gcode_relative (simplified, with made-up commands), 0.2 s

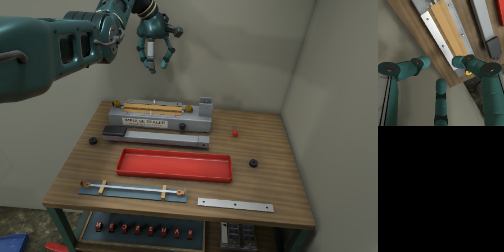R 678 -113 195, -7 0 -100, -43 90 3, 40, tips 0 -28 153, 24 14 153, -24 14 153. Base. Camera -88 -205 574, 78 -3 -63, 0 -100 4

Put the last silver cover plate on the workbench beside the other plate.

G91 G1 X0.0 Y0.0 Z-16.5 A0.0 B0.0 C0.0 S39.7
